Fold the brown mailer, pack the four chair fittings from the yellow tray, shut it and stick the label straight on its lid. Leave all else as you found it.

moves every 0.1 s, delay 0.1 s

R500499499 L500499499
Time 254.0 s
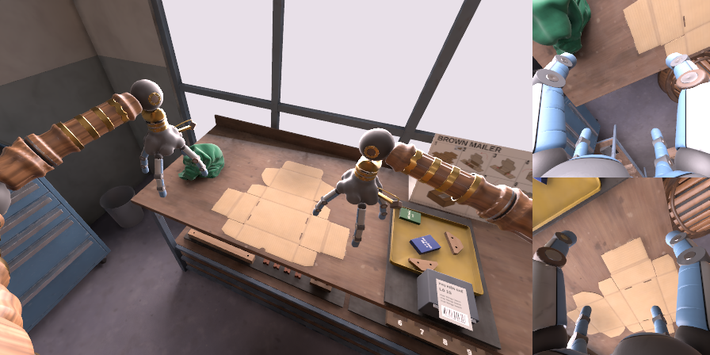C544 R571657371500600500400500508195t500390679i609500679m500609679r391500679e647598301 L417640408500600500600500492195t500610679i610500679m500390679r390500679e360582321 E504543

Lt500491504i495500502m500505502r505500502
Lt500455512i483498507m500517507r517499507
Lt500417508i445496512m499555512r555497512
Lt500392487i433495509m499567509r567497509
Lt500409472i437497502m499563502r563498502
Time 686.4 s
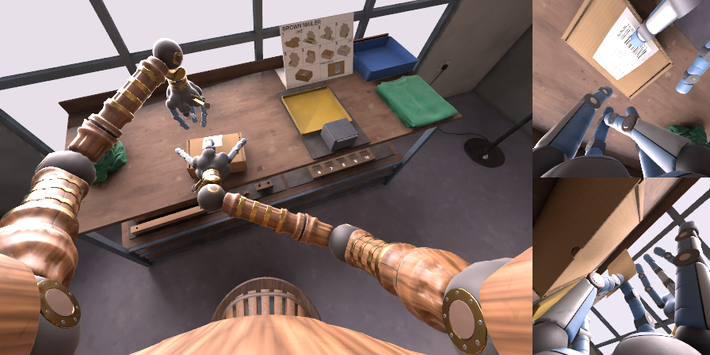C559 R449676392483531594494405530000t500494677i627500672m500507678r377500675e559664293 L430669414500600500518500402000t500472660i532495689m499463690r468497689e383616322 E498559

R502500499
R503500499
hold
hold
hold
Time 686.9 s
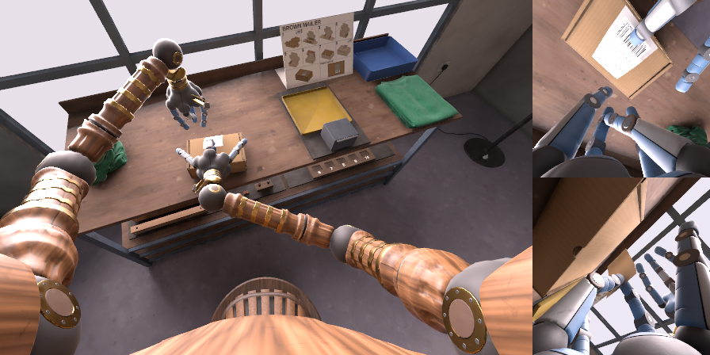C559 R450676392483531594494405530000t500494677i627500672m500507678r377500675e560664293 L430669414500600500518500402000t500472660i532495689m499463690r468497689e383616322 E498559

R501508501 L510500494496500499500
R500516503 L519502488493500499500e509493511
R500511502 L523503486492500499500e506487512
L523502487492500499500e506485513
L523501487492500498500e507485513
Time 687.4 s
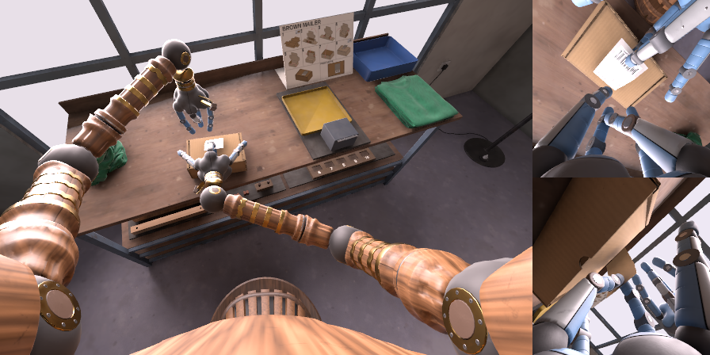C559 R449681393483531594494405530000t500494677i627500672m500507678r377500675e560665292 L439670409502599489518489402000t500472660i532495689m499463690r468497689e386612327 E498559

R501500498499500500500 L522502486492500498500e507486512
R501507497495500499500 L518505485493500498500e505489509
R502515497492500499500 L515509484495500499500e504498504
R502516497488500498500 L509513483497499499500e502508497
R502513497485500497500 L506517483e500514492
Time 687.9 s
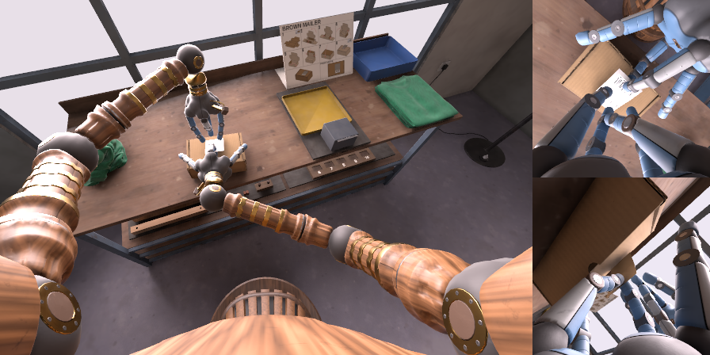C559 R449687392484542589492409541000t500494677i627500672m500507678r377500675e559664293 L447675400504597478518478404000t500472660i532495689m499463690r468497689e387610329 E498559

R501506498490500498500 L502518488e501511494
L502518494
R501500499 L502517498
L502516498
L501512498
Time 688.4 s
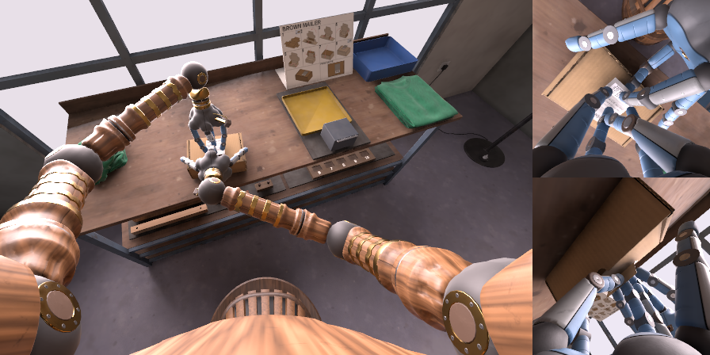C559 R450689392485550585491413549000t500494677i627500672m500507678r377500675e558663295 L448685397505597477518477404000t500472660i532495689m499463690r468497689e387616326 E498559

L501507499
L501507498t500499499m500503500
L501509499t500499499m500503500
L500509504t500500499
L499508508t500500499m500499500
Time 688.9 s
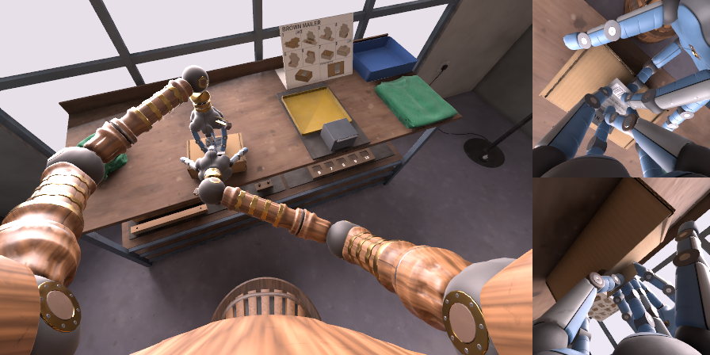C559 R449690392485550585491413549000t500494677i627500672m500507678r377500675e558663296 L448687399505598479518479404000t500474662i532495689m499471689r468497689e388616326 E498559

R501498499 L498507512t500499499
L498507513t500498498m500495500
L498505514t500499498m500493501r500498500
L497505512t500499499i499500500m500492502r500497500
L499505503t500500499i500499500m500489503r499499501
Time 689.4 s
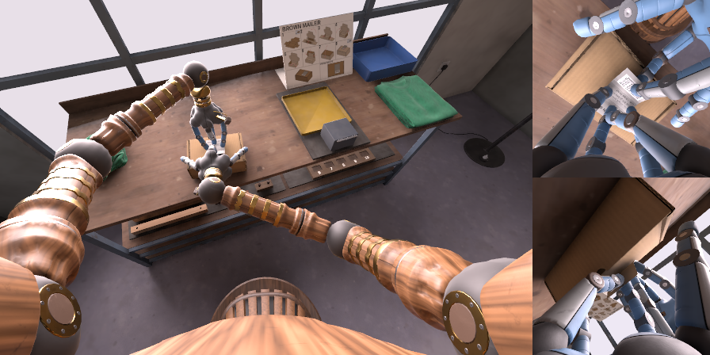C559 R449689392485550585491413549000t500494677i627500672m500507678r377500675e558663296 L446688406505597478518477404000t500475661i532495689m499473686r469497689e393614330 E498559

L501505493t500499498m500487504e498501499
L502505487t500500499m500487504
L503506485t500499499m500486504
L504508483
L504509482
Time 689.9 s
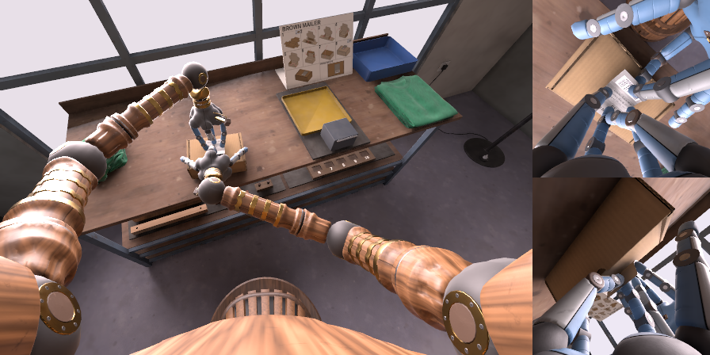C559 R449689392485550585491413549000t500494677i627500672m500507678r377500675e558663296 L447686402504598481518481404000t500474660i532494689m499461690r468496690e388615327 E498559

L504511481t500498499m499498501
L504512482m499504500
L503515487t500498499m499509499
L502517493t500497498m499513498
L502518495t500498499m499516498
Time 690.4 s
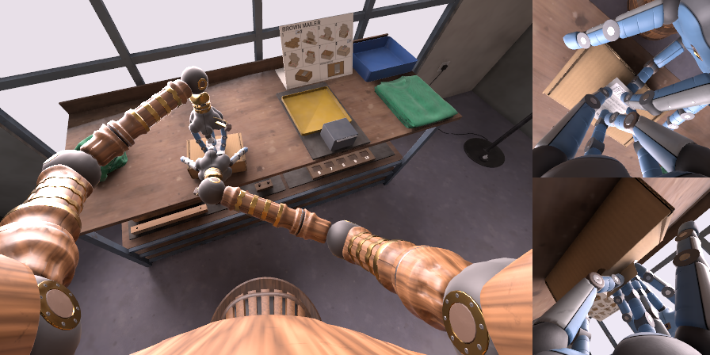C559 R449689392485550586491413549000t500494677i627500672m500507678r377500675e558663296 L448686399504599485518484403001t500472659i532494689m499451692r468496690e385617324 E498559

L502519495t500497498m499516498
Lm499517497
Lt500501502m500519497
Lm500520496
Lt500501501m500521496
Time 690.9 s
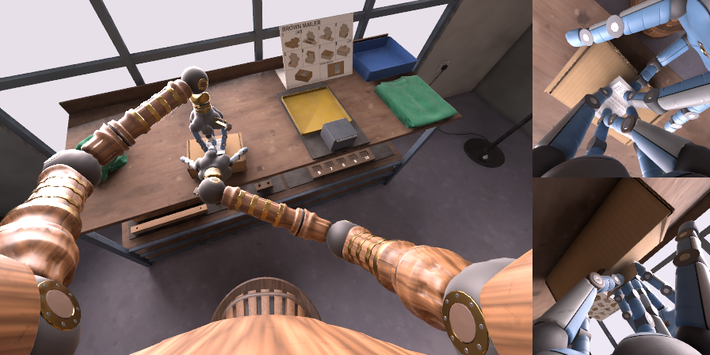C559 R449689392485550585491413549000t500494677i627500672m500507678r377500675e557663296 L448686400504599486518485403000t500471660i532494689m499458692r468496690e386617325 E498559

Lt500500499m500521495
L502518492m500522495
L501519493t500500499
L502520492t500498498m500522494
L502519491t500499498i500501500
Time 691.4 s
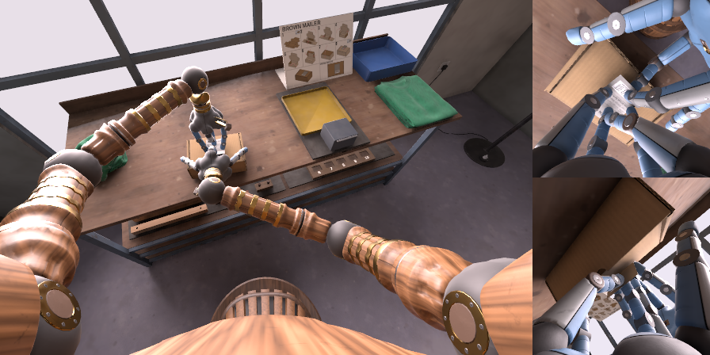C559 R449689392485550585491413549000t500494677i627500672m500507678r377500675e557663296 L447687401504599486518485403000t500473660i532494689m499463691r468496690e386617325 E498559

Lt500499499
Lt500500499m500520493
Rt500521486i501500499m500469477r495500497 Lt500500499m500517494r498500500
Rt500507495i501500500m500489493r498500499 Lt500501500i499502500m500516494
R501497500t500499500i501500500m500501500r499500500 Lt500501499m500517493
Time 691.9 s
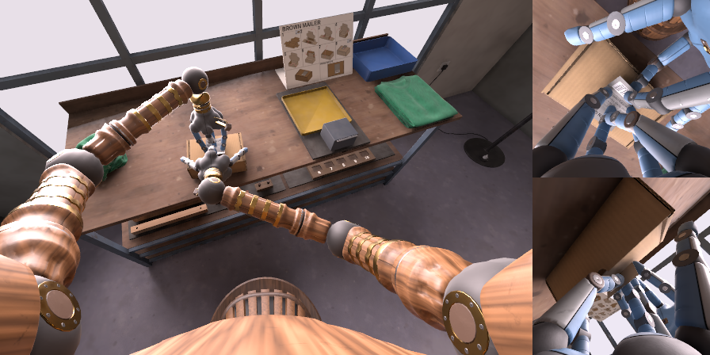C559 R449689392485550585491413549000t500494677i626500673m500508678r376500674e558663296 L447688400504598483518483403000t500474660i531495689m499472688r467496690e387617325 E498559

R501497501t500499500 Lt500501500r501500500
R501497500t500498500m500501500 Lt500500499i500501501m500514494
R501496500t500498500m500501499r502500501 Lt500501500i501500501m500511496
R500496500t500494499i506500496m500506499r493500496 Lt500501500i501499500m500509497
R500496501t500492500i507500495m500510500r486500490 Li496498499r498500500
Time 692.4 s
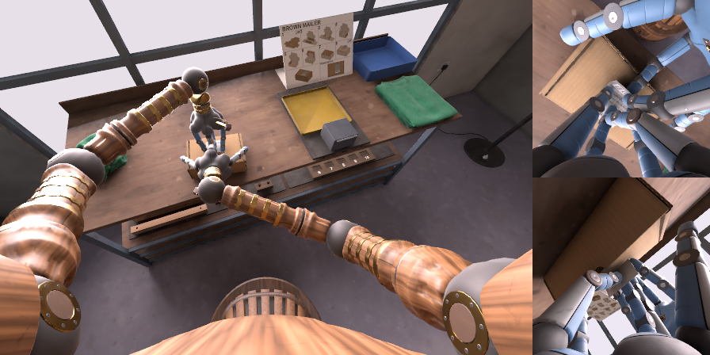C559 R449688392485550585491413549000t500489678i627500673m500509678r377500675e558663296 L447688400505598481518481404000t500475659i531497690m499474686r468496690e387617325 E498559

R501495501t500491500i513500490m500514501r483500488 Lt500499500i502498500m500508498r500500499
Rt500492501i509500493m500517504r486500489 Lt500500501i500499499m500507498
R501496501i508500494m500519506r490500492 Lt500499500i500500499m500506498r501500500
R502496501499500500500i507500495m500519508r494500495 Lt500499501i507500501m500506498r502500500
R502496500i512500490m501520508r496500497 Lt500499500r501500500
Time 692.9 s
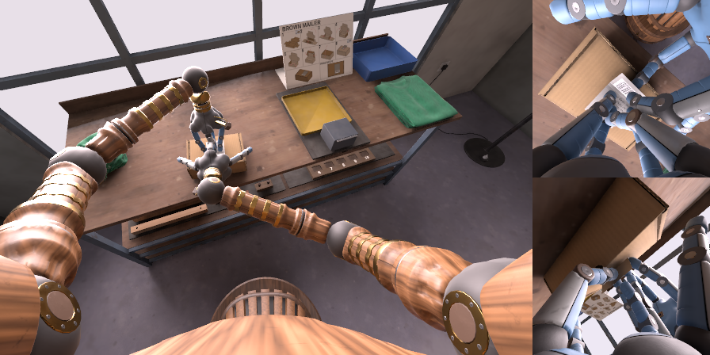C559 R449687391484549585491413549015t500477679i637500665m499513674r356500659e558663296 L447688400505598479518478404000t500473658i520495687m499473685r467496690e388617326 E498559

R502496499t500501500i509500492m501519508 Lt500498499
R502497497t500502500m501518507 Lt500498498m500510497
R502498496t500504499m501517507r499500498 Lt500497497i509500502m500507498
R502498495t500505499m501515506r498500498 Li510500502m500510497
R503498493t500505498m501512505r497500497 Lm500507498
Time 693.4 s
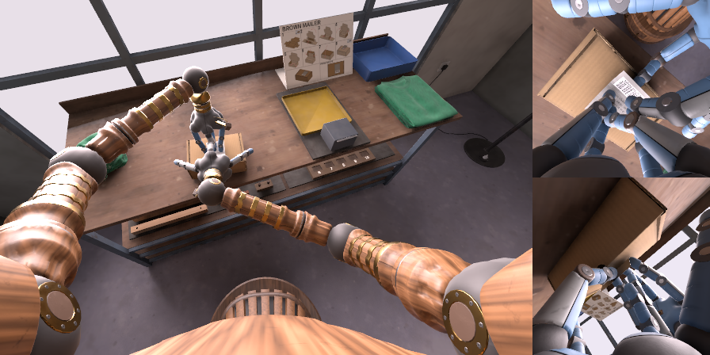C559 R450687389484550585491413549027t500476680i646500657m500523680r357500661e558664294 L448688399505598479518478404000t500472658i524495688m499473685r468497689e388617326 E498559

R503498490t500507498m501509504r495500496 Lt500498498i510500501
R503498486t500508497m501507503e503503495 Li511500501m500504499
R503498483t500509496m501504502r497500497 Li512500501m500505499
R503498480t500510495m500500501r500500499 Lt500499498i513499501m500498501r500498500
R503497479t500512494m500493498 L499511500500500501500t500501500i513498501m500501501
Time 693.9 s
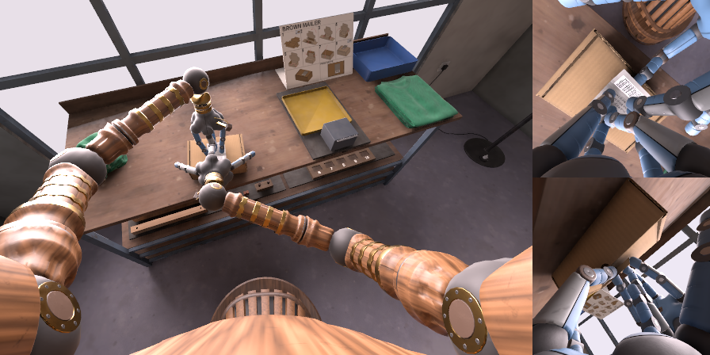C559 R451687385485549586491413548035t500475682i646500657m501530683r354500657e559666290 L448688398505597478518477404000t500472658i528498688m499474684r468499689e388617326 E498559

R502497483t500513493m499490496 Lt500504501i511496501m500499502r500496500
Rt500513492m499491496r499500500 L500511500t500505501i507496500m500496503
Rm499494497r500500501 Lt500504501i505495500m500488504
Rt500497502r500500501 Lt500502500i505496500m500490503r498496501
Rt500494504 Lt500502502i504497501m499487504
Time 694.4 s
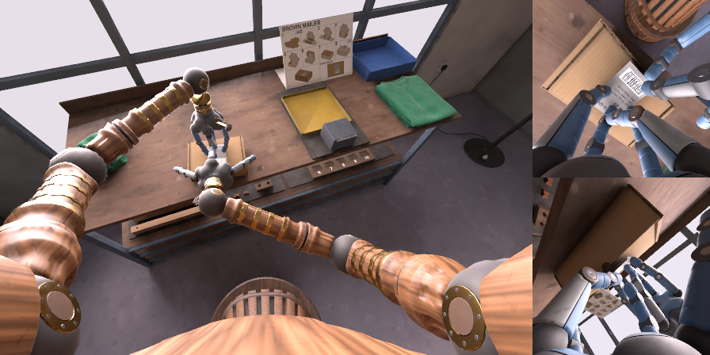C559 R451686382484550585491413549012t500488675i646500657m500519679r353500657e559667288 L448688399504598479518479404000t500477658i535495688m499475684r470498689e388617327 E498559

Lt500501501i503497501m499489504
R500501501r499500499 Lt500501502i502497502m499486505r500495500
R500501501t500499501 Li502496502m500488504r496495500
Lt500501502i502496502
Li500496501m500492503r496496500
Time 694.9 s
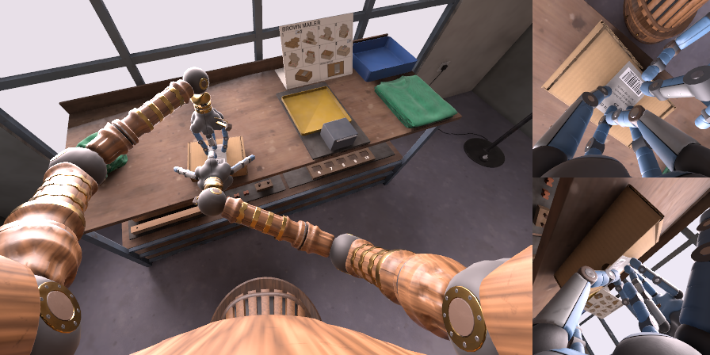C559 R451687382484550585491413549017t500482679i646500657m500519679r355500659e559667288 L448688399505598479518478404000t500477659i533495689m499475684r471495689e388617326 E498559

Lt500501502i501496501r494498500
Li502496501m501496502r493499500
R502496492498500500500 Lr492499500
R504487476492501499500 Lt500501502i503496500m501499500r492500500
R509480464487501498500e496501498 Li506496501m500499500r491500500
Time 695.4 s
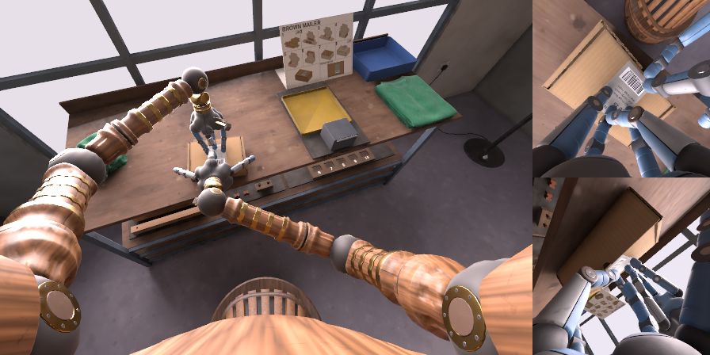C559 R452684377485555582491416554017t500482679i646500657m500519679r355500659e559668286 L448688399505598479518478404000t500476659i533495690m499475684r470495689e388617326 E498559

R514476463486501497500e498500500 Lm500503499
R521474469487502497500e499500500 L501507497i504496500m501502500r491500501
R528474475488502498500e502500498 L502497495499501502500i505496501m501506498r489500502
R535476483491501498500e507502493 L504490491499502501500m501506498r489501502
R541481491494501498500e510505484 L505486485i501500500m501502499r501501501
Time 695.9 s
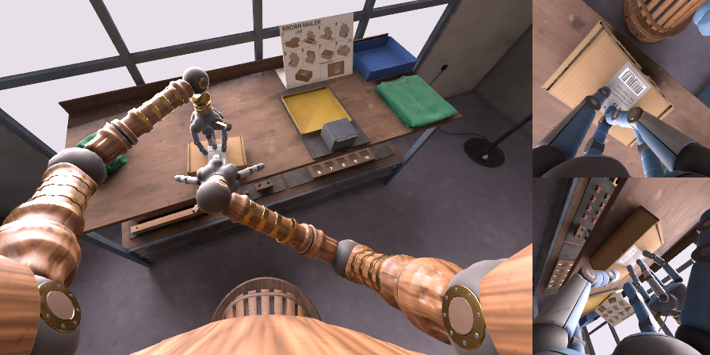C559 R465672360488572568488430571017t500482679i646500657m500519679r355500659e561669281 L449687396505598478516478404000t500476660i537491691m499474685r458495690e388617325 E498559

R543486496496501499500e510507476 L505488481i496503499m500491502r509501500
R538492500e501509465 L504494480m500491501r511501499e494500495
R534496503e488510453 L504498482i498503499m500489501e493497497
R532498503 L502499484t500499500i499501500m500496501e492495498
R530497503 L503499484t500498500m500500501r501500500e492494499
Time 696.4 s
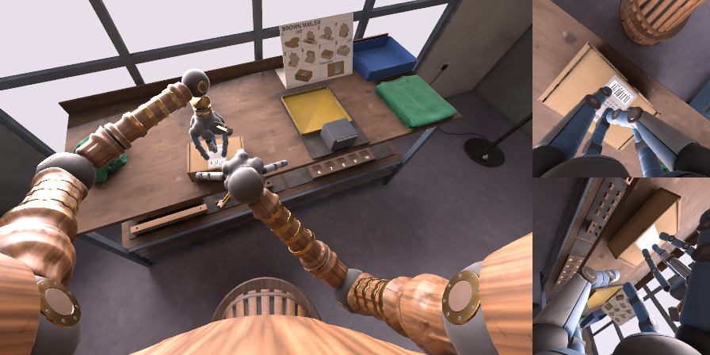C559 R484667361488575565488433574017t500482679i646500657m500519679r355500659e557674258 L450684387504598478516478404000t500477661i532495689m499463686r468496689e382617322 E498559

R529496503e471501457 L503499485t500497499m500502501e494497498
R532496503e476498465 L504499484t500497499m500503501e496502495
R538496503 L505500479t500497499m500503501e495504493
R541496504 L505500478t500497499m500503501e492498495
R526498502 L503503486t500497498m500505500e494493500
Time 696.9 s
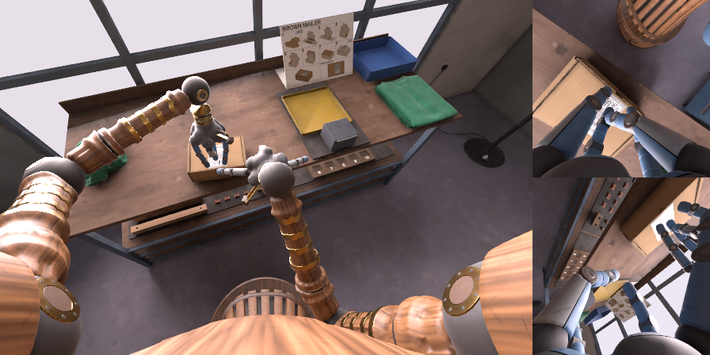C559 R503665363488575566488433574017t500482679i646500657m500519679r355500659e544674239 L452684377504598478516478404000t500473660i532495690m499466688r468496690e377616318 E498559

R509499500 L501506495t500499500m500501500e498494503
L501508499m500501500e501498502
L501508499m500501500
L501508497
L500506499t500499499
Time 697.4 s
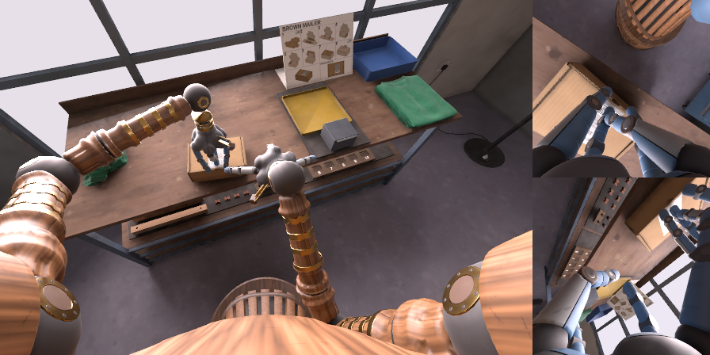C559 R505665364489574566488433573017t500482679i646500657m500519679r355500659e543673238 L452688376504598478516478404000t500472661i532495690m499467688r468496690e376615318 E498559

L500506505m500501500
L499505511m500501500
L498504514t500499499m500498501
L497503516t500500499
L498503516t500500499m500496502
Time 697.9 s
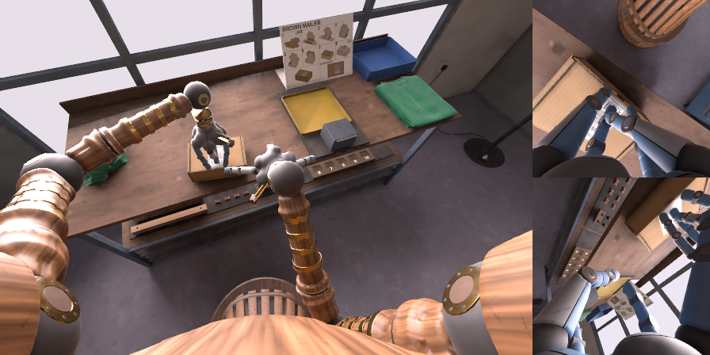C559 R505665364489574566488433573017t500482679i646500657m500519679r355500659e543673239 L451688383504597478516478404000t500474662i532495690m499472687r468496690e378615321 E498559

L498504516t500501499m500495503
L498504516t500499497
L498504515m500495503
L497505515t500497495m500493503e508494510
L497505516t500497495m500490503
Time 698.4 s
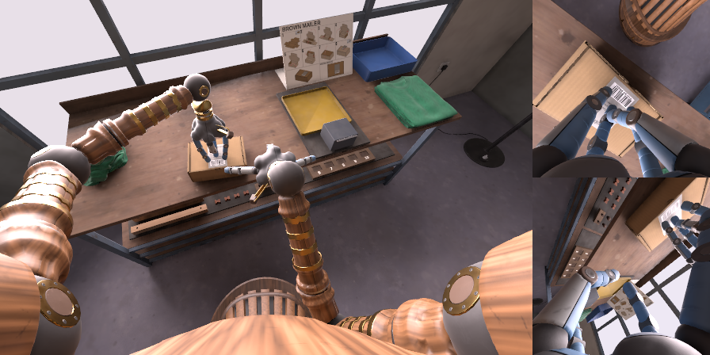C559 R505665364489574566488433573017t500482679i646500657m500519679r355500659e543674239 L450688391504597478516477404000t500479663i532495690m499475688r468496690e382612326 E498559

L497505516m500485503
L498505516m500486503
L498505516t500495494m499482503
L498505514t500496495m500481504
L499505508t500496495m500479505
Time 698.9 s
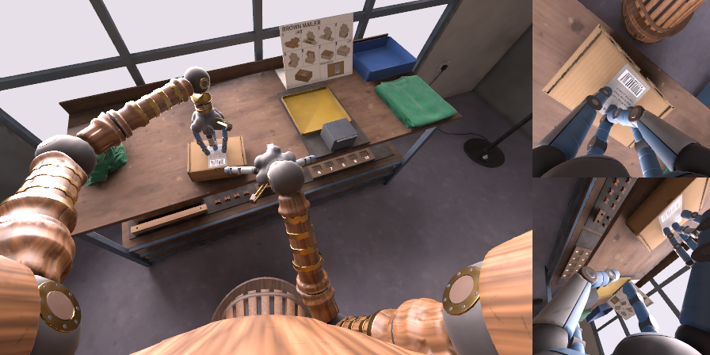C559 R505665364489574566488433573017t500482679i646500657m500519679r355500659e543674239 L448688399504597478516477404000t500478661i532495690m499475686r468496690e386609330 E498559

Lt500496495
Lm500480505
Lt500496495
Lm500479504
hold
R501499499
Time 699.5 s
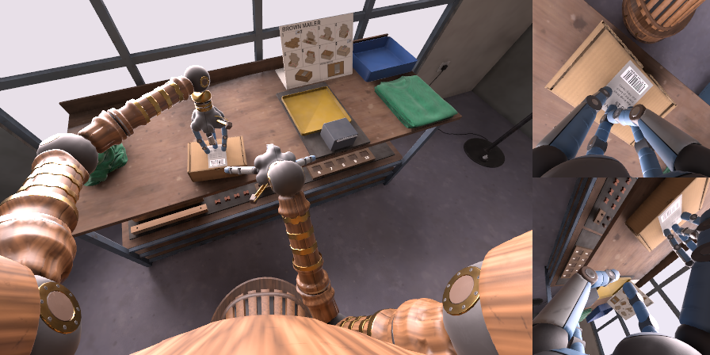C559 R505665364489574566488433573017t500482679i646500657m500519679r355500659e543674239 L448688400504598478516478404000t500479660i532495690m499475687r468496690e386609330 E498559

hold
Lm500479505
Lm500480505
Lm500481505
Rt500499500
R503500500t500494500m500506500 L500505502m500482505
R507500500t500488500m500511500 L500505505
R509499501t500484500m500516500 L500505508m500482505
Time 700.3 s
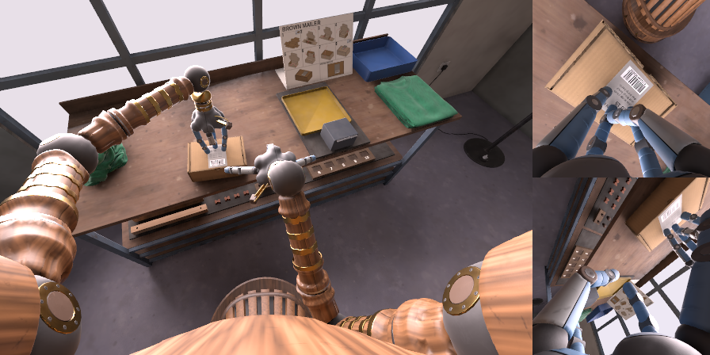C559 R505665364489574566488433573022t500479679i646500657m500521678r355500659e543673239 L448688401504597478516478404000t500479660i532495690m499476686r468496690e387609331 E498559

R509499501t500484500m500517501 L499505508
R509500501 L497494503t500497496
R509500501m500507500 L495477495m500481505e490489500
R509500500 L487467488t500497498m500490502
R509499499 L475467484t500497500m500502500
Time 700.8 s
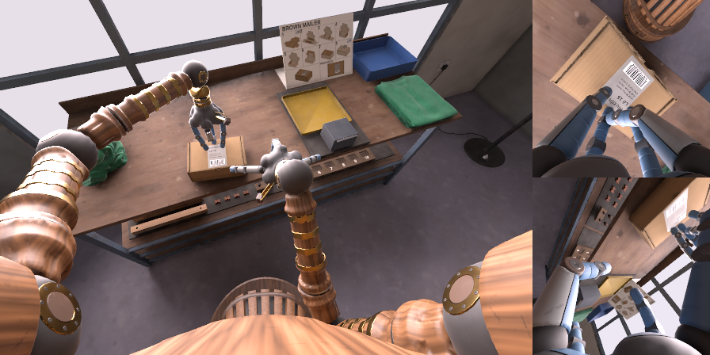C559 R510664364489574566488433573059t500461679i646500657m500539679r355500659e542673236 L446681401504598478516478404000t500476657i532494690m499459691r468496690e383605329 E498559

R509499499 L468472482t500497501m500506500
R509499500 L466475483499501500500t500497500m500506499
R510500501 L466476484t500498500m500505499e474485485
R510500501 L466477484m500507499e471472487
R509500500 L465476484m500508498e472474485
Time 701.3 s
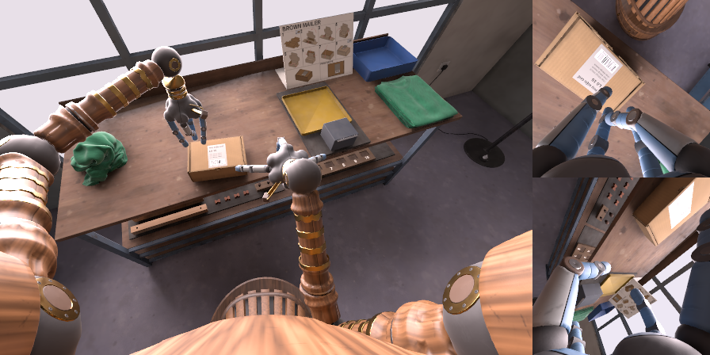C559 R515664365489574566488433573060t500460679i646500657m500540679r355500659e542673236 L428667393504598479515478404000t500474659i532494690m499461691r468496690e366597320 E498559

R509500500 L465475483m500507498e475479483
R510500500 L465476483t500499498m500506498e475470484
R510500500 L466477484t500499499m500507498e476471482
R507500500 L475482488t500500499m500506498
L490492494t500499498m500506497
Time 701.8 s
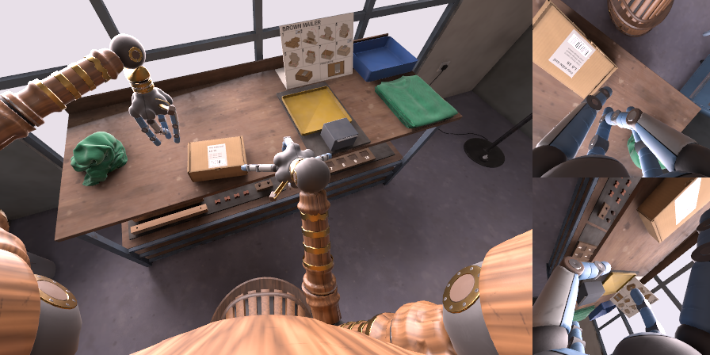C559 R520664366489574566488433573060t500460679i646500657m500540679r355500659e542673236 L409655384504598478515478404000t500475660i532494690m499462691r468496690e353585309 E498559

Lt500500499m500505497
Lt500500499m500501498
Lt500501501m500496500
R501499498 Lt500500501m500499500
L501498498t500498500m500501500
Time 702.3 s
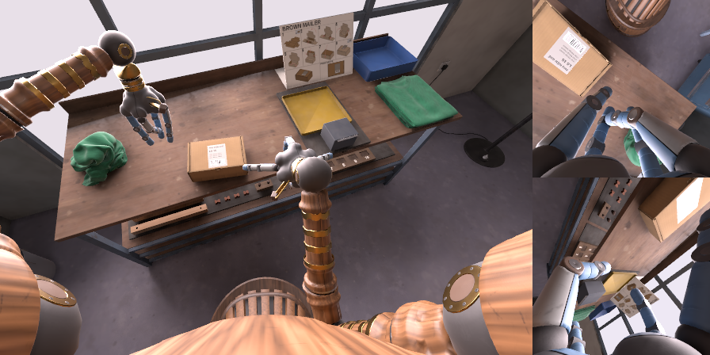C559 R520664366489574566488433573060t500460679i646500657m500540679r355500659e542673236 L408654384504597478515477404000t500475658i532494690m499465689r468496690e353584309 E498559

R501499497 L502498498m500503500
R501499497 Lt500498500m500503500
Lm500500501
Lt500498499m500497501
Lm500499500
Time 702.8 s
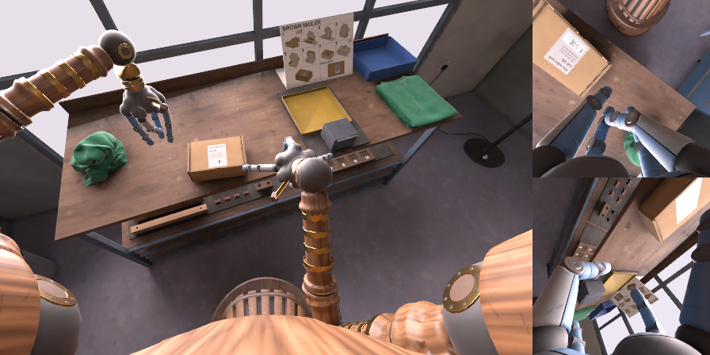C559 R520664365489574566488433573060t500460679i646500657m500540679r355500659e542673235 L408654384504597478515477404000t500473659i532494690m499464690r468496690e353584309 E498559

Lm500501500
Lt500498499m500501500
hold
Lm500502500
hold
Lm500504499
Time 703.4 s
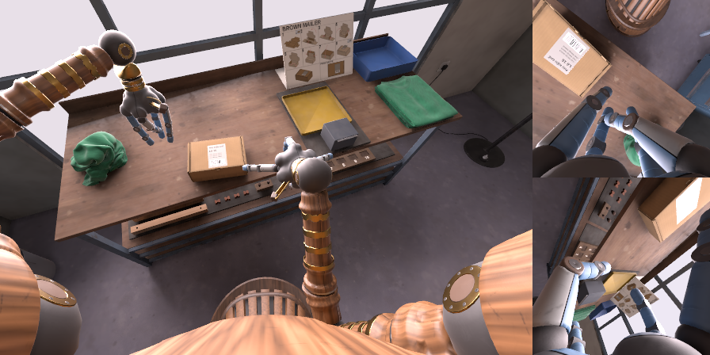C559 R520664365489574566488433573060t500460679i646500657m500540679r355500659e542673235 L408654384504597478515477404000t500472659i532494690m499462691r468496690e353584309 E498559

Lm500505499
hold
Lt500499499
hold
hold
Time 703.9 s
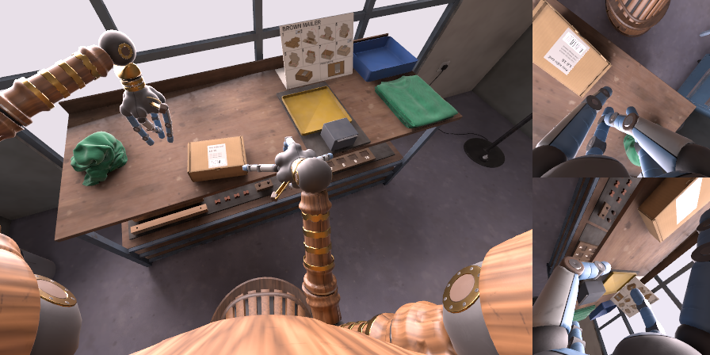C559 R520664365489574566488433573060t500460679i646500657m500540679r355500659e542673235 L408654384504597478515477404000t500472659i532494690m499463691r468496690e353584309 E498559

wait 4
Lm500503499
hold
Lt500500499
Lt500499499m500501500
hold
hold
hold
Lm500503499
hold
hold
Lm500501500
Lm500501500
Lt500499499
hold
Lm500502500
done
